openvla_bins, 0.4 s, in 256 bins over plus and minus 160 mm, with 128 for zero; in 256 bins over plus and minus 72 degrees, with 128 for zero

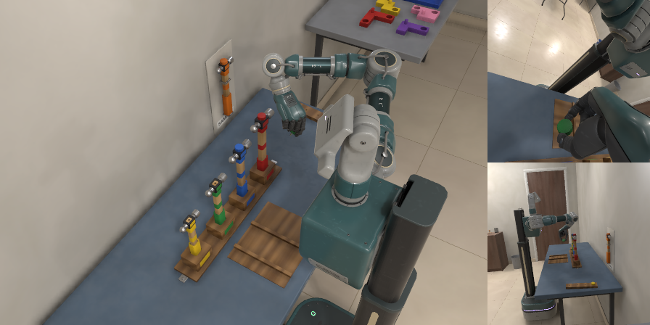R 159 -104 1476, 0 67 74, 55 62 -56, 11, tips 15 29 124, 16 65 125, 7 45 63, -10 43 56, -22 42 51. Base. Camera 1304, -4 -67 -74

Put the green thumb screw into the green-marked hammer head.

73 146 78 139 172 140 0 128 128 128 128 128 128 128 128 128 128 128 128 128 128 128 128 128 128
